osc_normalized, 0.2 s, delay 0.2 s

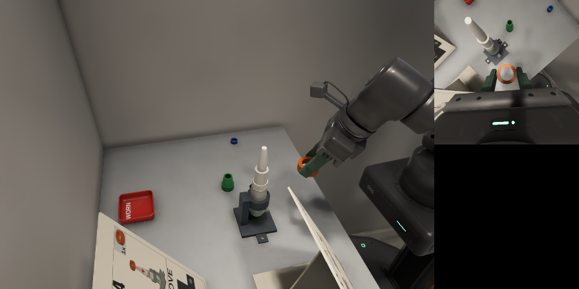R 442 -5 188, 32 -28 -90, -66 -75 0, 43. Camera 752 417 652, -20 -74 -65, -97 26 0

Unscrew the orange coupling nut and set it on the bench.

[-0.031, 0.008, -0.293, 0.003, 0.008, -0.041, 0.40]
